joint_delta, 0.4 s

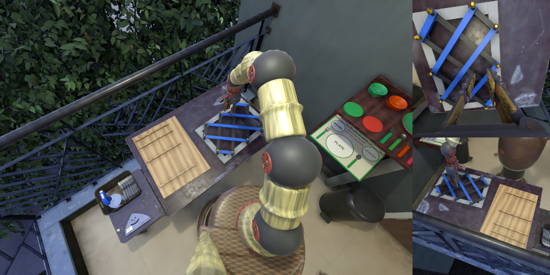R joints -10 38 33 72 0 36 60, 675 117 766, 1 0 -100, 76 65 1, 32. Torso joints 213. Base. Camera 42 200 1682, 42 4 -91, 10 -99 0

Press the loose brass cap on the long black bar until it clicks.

R456383550628498444546558 B500500500
